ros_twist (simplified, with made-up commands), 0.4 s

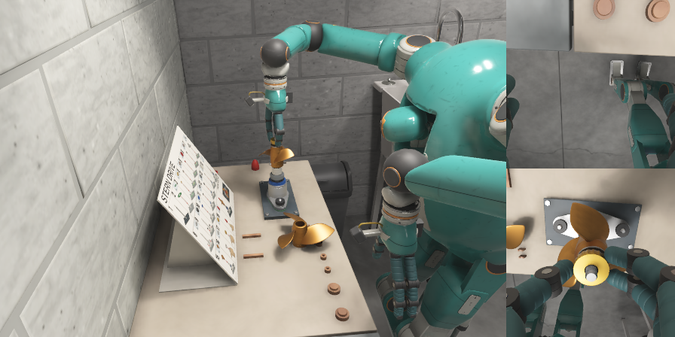R 443 -154 1007, 2 1 -100, 12 -99 -1, 27, tips 0 -23 145, 12 20 146, -12 21 146. L 276 307 906, 0 0 -100, 0 -100 0, 126, tips 0 75 145, 12 -74 147, -12 -74 147. Base. Camera 535 842 1453, -2 -88 -47, -100 5 -5

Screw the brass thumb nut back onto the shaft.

right_twist: {linear: {x: -0.005, y: -0.003, z: 0.000}, angular: {x: -0.05, y: -0.02, z: 2.19}}
right_gripper: {position: 0.033}
right_thumb: {thumb_x: 0.000, thumb_y: -0.005, thumb_z: 0.000}
right_index: {index_x: 0.000, index_y: 0.009, index_z: 0.001}
right_middle: {middle_x: 0.000, middle_y: 0.004, middle_z: 0.000}
left_twist: {linear: {x: 0.000, y: 0.000, z: 0.000}, angular: {x: 0.00, y: 0.00, z: 0.00}}
left_gripper: {position: 0.126}
left_thumb: {thumb_x: 0.000, thumb_y: 0.000, thumb_z: 0.000}
left_index: {index_x: 0.000, index_y: 0.000, index_z: 0.000}
left_middle: {middle_x: 0.000, middle_y: 0.000, middle_z: 0.000}
cmd_vel: {linear: {x: 0.000, y: 0.000}, angular: {z: 0.000}}
